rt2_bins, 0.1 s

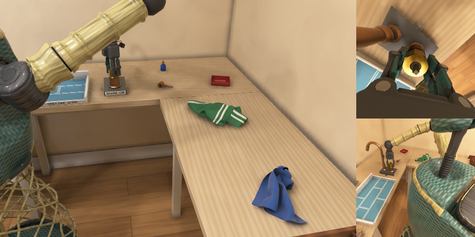R 718 -94 978, 0 0 -100, -53 -85 0, 50. Base. Camera -522 -1014 1604, 79 34 -52, 41 -91 3

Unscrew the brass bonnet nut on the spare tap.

0 128 128 128 128 128 128 106 128 128 128
